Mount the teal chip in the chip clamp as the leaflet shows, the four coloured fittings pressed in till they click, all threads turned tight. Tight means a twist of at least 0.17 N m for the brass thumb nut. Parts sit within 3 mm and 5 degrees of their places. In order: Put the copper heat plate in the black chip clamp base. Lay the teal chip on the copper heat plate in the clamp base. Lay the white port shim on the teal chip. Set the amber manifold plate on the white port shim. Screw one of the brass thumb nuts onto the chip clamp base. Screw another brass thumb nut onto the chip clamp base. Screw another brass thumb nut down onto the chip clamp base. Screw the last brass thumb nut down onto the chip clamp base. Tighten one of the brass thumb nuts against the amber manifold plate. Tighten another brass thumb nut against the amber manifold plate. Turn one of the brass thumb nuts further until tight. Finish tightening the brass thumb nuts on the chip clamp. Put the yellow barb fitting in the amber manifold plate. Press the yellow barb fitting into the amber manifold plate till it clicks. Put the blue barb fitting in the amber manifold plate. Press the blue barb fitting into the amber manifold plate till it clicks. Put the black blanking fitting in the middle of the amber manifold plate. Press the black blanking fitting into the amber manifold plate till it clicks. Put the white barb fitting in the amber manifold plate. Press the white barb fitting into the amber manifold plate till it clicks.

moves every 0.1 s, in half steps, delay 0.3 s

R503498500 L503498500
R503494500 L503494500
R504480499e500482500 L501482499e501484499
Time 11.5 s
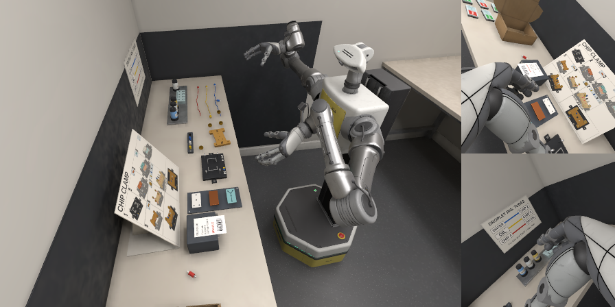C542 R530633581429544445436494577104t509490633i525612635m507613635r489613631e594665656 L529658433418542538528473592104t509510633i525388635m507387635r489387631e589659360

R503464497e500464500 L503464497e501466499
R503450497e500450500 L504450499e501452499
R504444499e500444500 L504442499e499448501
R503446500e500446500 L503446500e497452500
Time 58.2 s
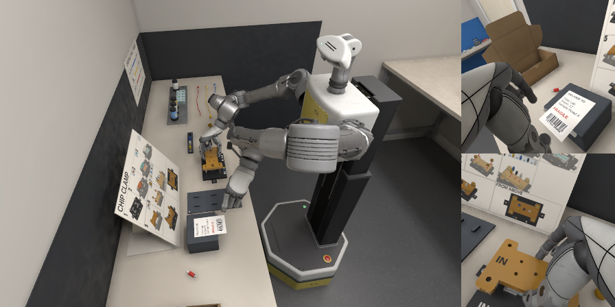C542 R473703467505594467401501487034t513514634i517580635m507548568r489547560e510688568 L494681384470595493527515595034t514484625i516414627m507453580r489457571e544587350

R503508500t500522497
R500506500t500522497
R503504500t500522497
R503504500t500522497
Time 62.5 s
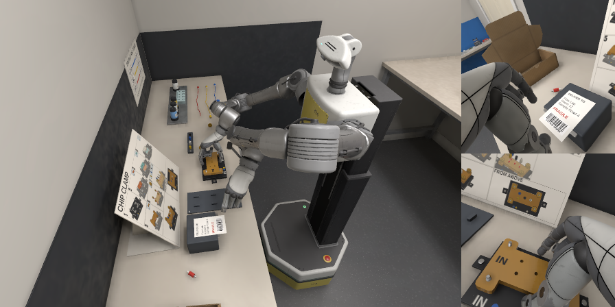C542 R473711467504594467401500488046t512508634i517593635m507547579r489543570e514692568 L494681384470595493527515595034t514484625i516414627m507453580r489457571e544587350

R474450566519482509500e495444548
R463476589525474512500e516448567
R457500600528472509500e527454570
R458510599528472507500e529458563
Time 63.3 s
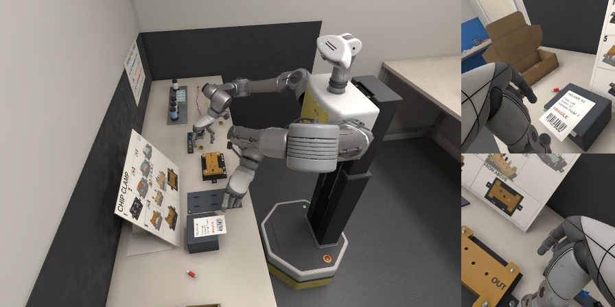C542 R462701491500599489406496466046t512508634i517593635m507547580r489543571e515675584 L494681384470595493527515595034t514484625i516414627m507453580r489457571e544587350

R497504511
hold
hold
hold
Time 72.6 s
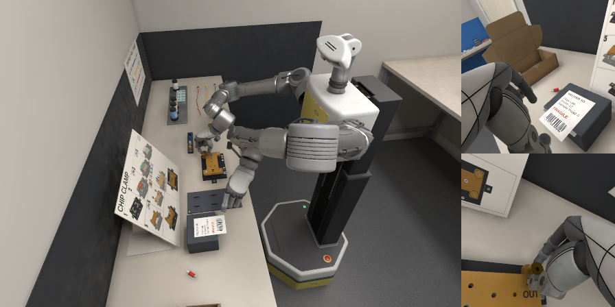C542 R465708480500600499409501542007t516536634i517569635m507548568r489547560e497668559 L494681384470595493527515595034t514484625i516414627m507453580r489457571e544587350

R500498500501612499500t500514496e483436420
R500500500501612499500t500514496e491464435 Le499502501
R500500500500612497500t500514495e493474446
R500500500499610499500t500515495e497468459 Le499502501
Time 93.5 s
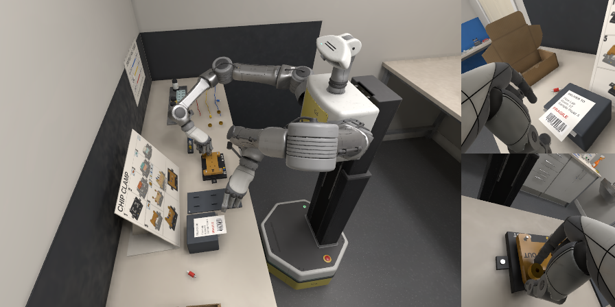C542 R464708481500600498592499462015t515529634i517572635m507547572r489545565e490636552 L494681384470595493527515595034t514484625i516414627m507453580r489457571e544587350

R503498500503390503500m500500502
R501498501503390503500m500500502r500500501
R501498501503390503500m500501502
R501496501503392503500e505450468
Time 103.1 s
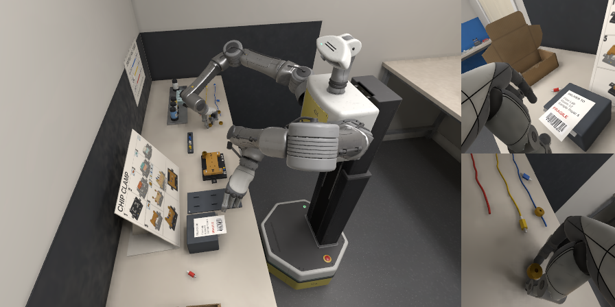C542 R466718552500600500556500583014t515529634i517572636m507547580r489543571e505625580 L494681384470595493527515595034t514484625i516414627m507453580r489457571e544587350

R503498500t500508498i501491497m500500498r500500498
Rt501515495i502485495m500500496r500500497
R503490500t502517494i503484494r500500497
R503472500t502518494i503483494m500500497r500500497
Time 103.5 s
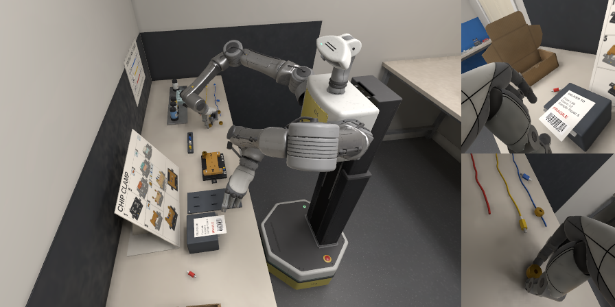C542 R466718552500600500556500583011t515530635i516567636m507547580r489543571e505625580 L494681384470595493527515595034t514484625i516414627m507453580r489457571e544587350

R505452490500488503500t501517495m500500497r500500497
R509434472500468506500t501512497i502488497m500500497r500500497
R513436450501446510500t500508498i501493498m500500497r500501497e506448492
R518456431504426516500t500509498i501491497m500500497r500501497e499452482
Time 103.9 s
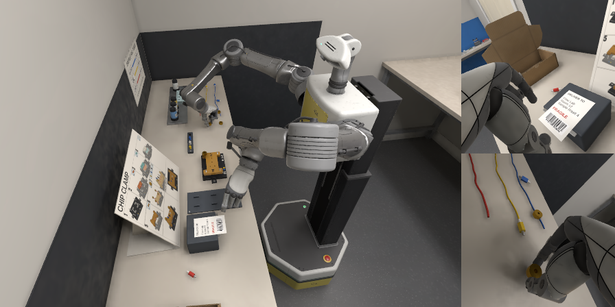C542 R466714553500600500556500583009t516532634i517566635m507547576r489544567e505624581 L494681384470595493527515595034t514484625i516414627m507453580r489457571e544587350

R520474421506412519500t500511497i501488496m500500497r500501497
R520480419509406519500t501513497i502486496m500500497r500501497
R519482417512406516500t501515496i502485496m500501497
R520486416514408515500t502517496i503484495r500501499
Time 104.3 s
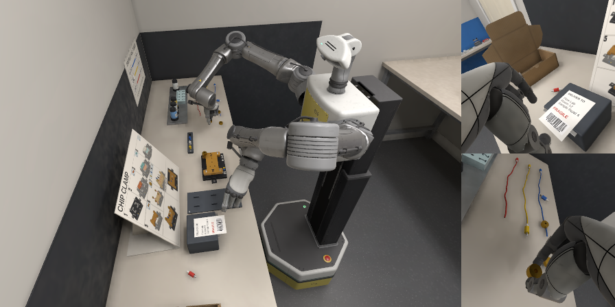C542 R469704542491600500516502599009t515532634i517567635m507547572r489545563e507614580 L494681384470595493527515595034t514484625i516414627m507453580r489457571e544587350

R521488417515408510500t501517495i503483494r500501499e484474460
R520490419517408506500t501517495m500501499e487472463
R517492419518408502500t501517495e491474470
R517496419519406496500t501517495e498478480
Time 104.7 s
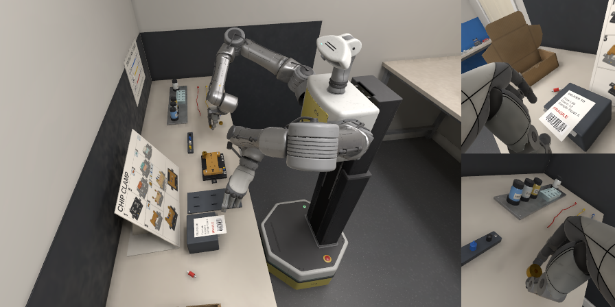C542 R472701525480598499451491587009t516533634i517567636m507548568r489546561e505609574 L494681384470595493527515595034t514484625i516414627m507453580r489457571e544587350

R516502420517406492500t501517495e503476486
R516504420515408486500t501517495
R514504421512410483500t501517495
R513504423509410483500t501517495
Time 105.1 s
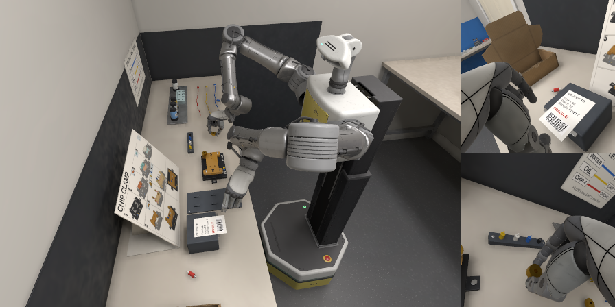C542 R475700507482598499408483535009t516533634i517566636m507549568r489546560e503603568 L494681384470595493527515595034t514484625i516414627m507453580r489457571e544587350

R510502431505418485500t501517495e510476496
R508504444502432485500t501517495e505476485
R507502458500450489500t501517495
R504500472499468493500t501517495
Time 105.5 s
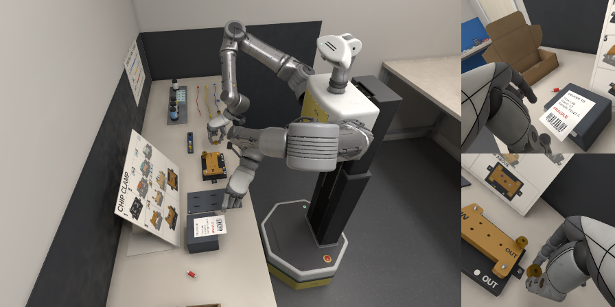C542 R479702491493600501405493470009t516532634i517566636m507549568r489546560e505598566 L494681384470595493527515595034t514484625i516414627m507453580r489457571e544587350

R502498485497484494500t501517495
R499498496497494497500t501517495
Rt501517495
Rt501517495
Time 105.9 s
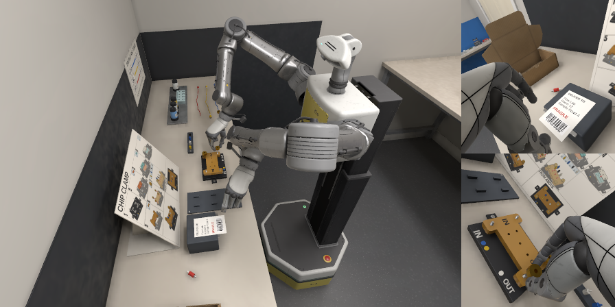C542 R480702483499600501419500441009t516533634i517566636m507549568r489546560e505594562 L494681384470595493527515595034t514484625i516414627m507453580r489457571e544587350

Rt501517495
Rt501517495
Rt501517495
R503506500t501517495
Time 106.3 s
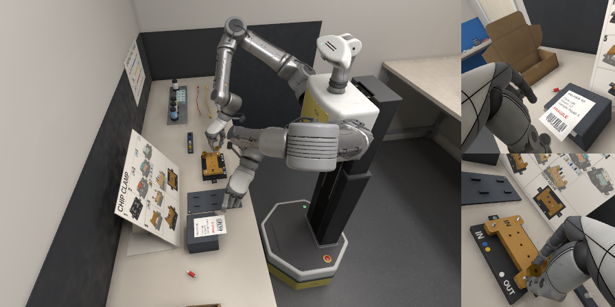C542 R480702483500600500420500440009t516533634i517566636m507549568r489546560e505593562 L494681384470595493527515595034t514484625i516414627m507453580r489457571e544587350

R501514501t501517495
R501516501t501517495
R501514501t501517495
R503508500t501517495
R501504499t501517495
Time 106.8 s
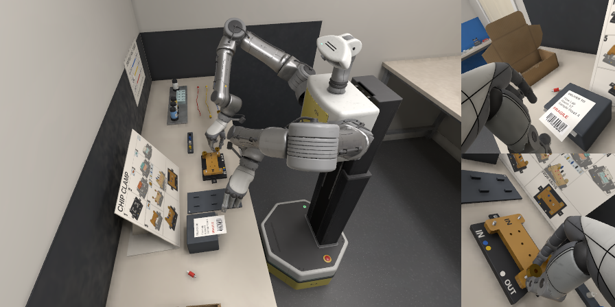C542 R480704483500600500420500440009t516533634i517566636m507549568r489546560e505595562 L494681384470595493527515595034t514484625i516414627m507453580r489457571e544587350

R503502500t501517495
R504502499t501517495
R504502502t501517495
R503502503t501517495
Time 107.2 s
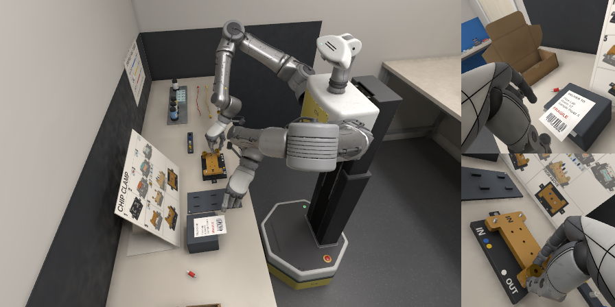C542 R480706483500600500420500440009t516533634i517566636m507549568r489546560e504597562 L494681384470595493527515595034t514484625i516414627m507453580r489457571e544587350

R503502503t501517495
R503502500t501517495
R501504499t501517495
Rt501517495
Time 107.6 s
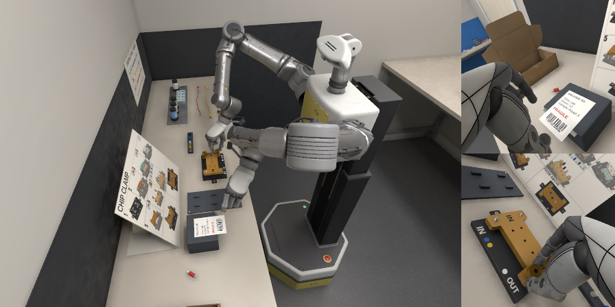C542 R480707483500600500420500440009t516532634i517566636m507549568r489546560e503597562 L494681384470595493527515595034t514484625i516414627m507453580r489457571e544587350

R503502500t501517495
R503500500t501517495
Rt501517495
Rt501517495
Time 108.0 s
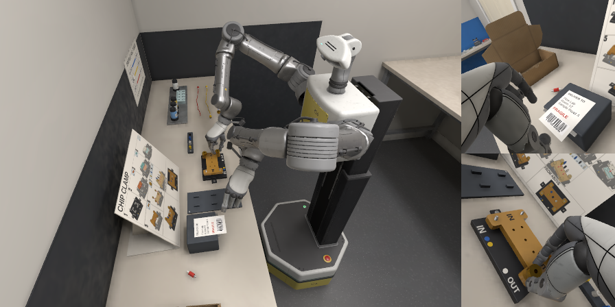C542 R480708483500600500420500440009t516532634i517566635m507549568r489546560e503598562 L494681384470595493527515595034t514484625i516414627m507453580r489457571e544587350

R503500500500502500500t502517495
R503500500500516500500t502517495
R503500500500534500500t502517495
R503500500500556500500t502517495e477520469
R503500500500578500500t502517495
R503500500501596501500t502517495
R503500500501606501500t502517495e461528408
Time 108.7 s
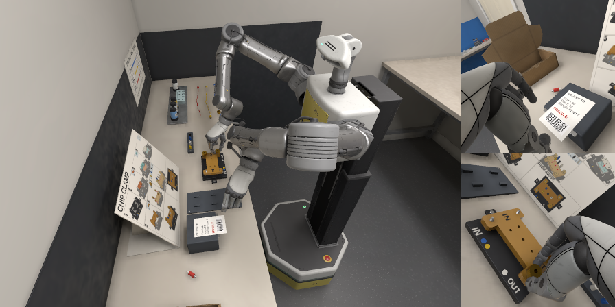C542 R480708483500600500414500450009t516532634i517566635m507549568r489546560e502600562 L494681384470595493527515595034t514484625i516414627m507453580r489457571e544587350

R504500499501610501500t502517495
R504500499501610501500t502517495
R503500500501610499500t502517495e476540427
R501500499501612499500t502517495
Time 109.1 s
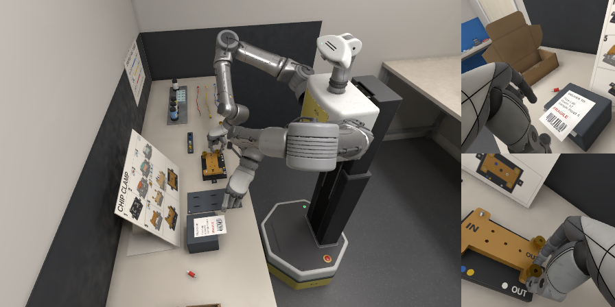C542 R480708483500600499401500511009t516532634i517566635m507549568r489546560e495605549 L494681384470595493527515595034t514484625i516414627m507453580r489457571e543587350

R501500499501612499500t502517495
R501500499500612500500t502517495
R503500500500612500500t502517495
R501500499500610500500t502517495e492542491
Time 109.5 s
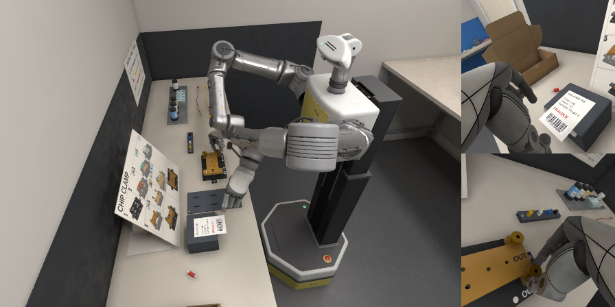C542 R480708483500600500437500578009t516533634i517566635m507549568r489546560e490612535 L494681384470595493527515595034t514484625i516414627m507453580r489457571e543587350

R501500499500610500500t502517495
R501500499500612500500t502516495
R501500499500612500500t501516495
R500500500497610500500t501516495
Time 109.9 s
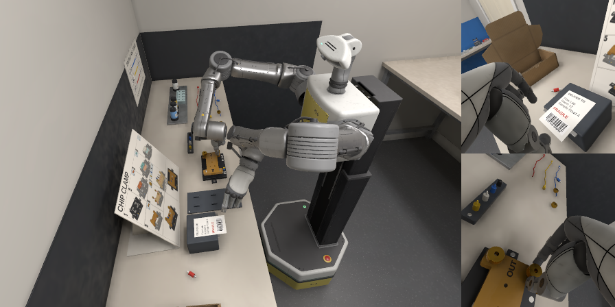C542 R480708483500600500511500599009t516533634i517567636m507549568r489546560e488621531 L494681384470595493527515595034t514484625i516414627m507453580r489457571e544587350

R500500500497612500500t501515495
R501500501497612500500t501515495
R500500500500612500500t501516495e516518576
R500500500499612501500t501516495
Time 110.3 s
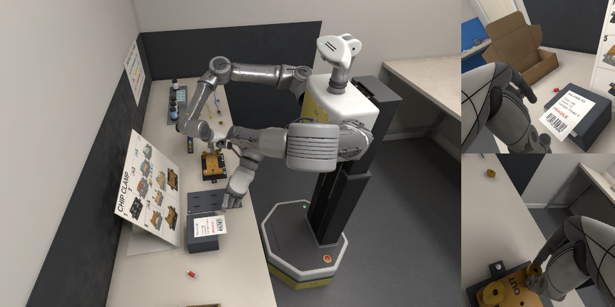C542 R480708483500600501572499570008t516534634i517567636m507549568r489546560e488629537 L494681384470595493527515595034t514484625i516414627m507453580r489457571e544587350

R500500500499612501500t501516495
R500500500497612500500t501516495
R500500500497612500500t501516495
R501500501497610500500t501516495
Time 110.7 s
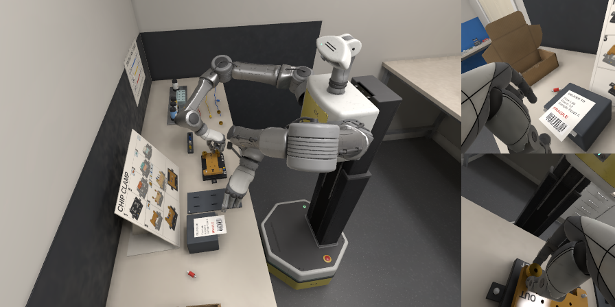C542 R480708483500600501599500488009t516533634i517567635m507549568r489546560e491632553 L494681384470595493527515595034t514484625i516414627m507453580r489457571e544587350

R501500501497610503500t501516495e545470575
R501500501499610501500t501517495
R501500501499606501500t501517495
R500502500499600501500t501517495
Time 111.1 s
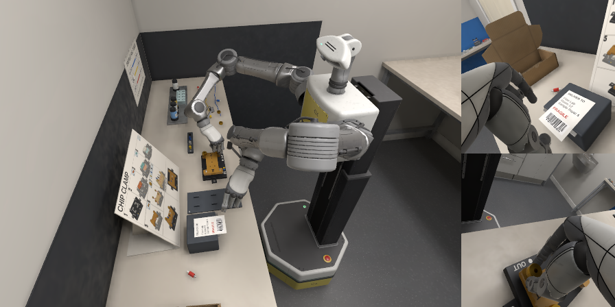C542 R480708483500600501562501421009t516533634i517566635m507549568r489546560e498631571 L494681384470595493527515595034t514484625i516414627m507453580r489457571e544587350

R501500499497586503500t501517495
R503500497499570501500t502517495
R504500499499552501500t502517495i502484495
R503498500500528500500t502517495
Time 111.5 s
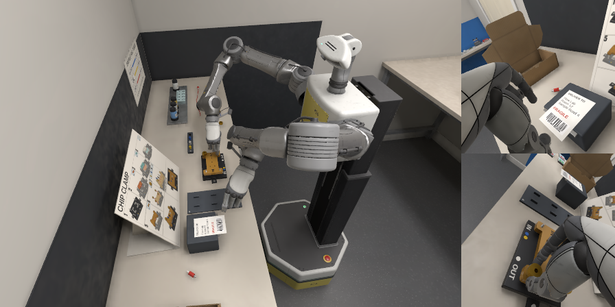C542 R480708483501600501500501400009t516533634i517566635m507549568r489546560e505618578 L494681384470595493527515595034t514484625i516414627m507453580r489457571e544587350

R501498501501510501500t502517495
Rt502517495
Rt502517495
Rt501511497i502490497
